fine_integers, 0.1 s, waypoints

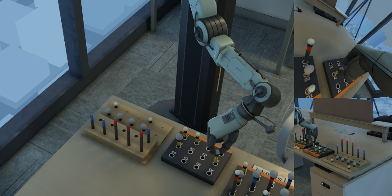R 365 535 99, 6 -4 -100, 86 -50 7, 1, tips 20 41 148, 21 70 150, 8 53 76, -14 51 68. Camera 1146 1079 1204, -47 -56 -68, -76 64 0
36467,53501,9906,26645,15359,516,86,1972,4144,14806,2147,6964,14993,847,5317,7649,-1360,5085,6806

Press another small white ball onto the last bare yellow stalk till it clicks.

36495,53491,9603,26680,15420,567,109,2070,5009,14567,2267,6075,14703,841,5222,7690,-1358,5050,6845
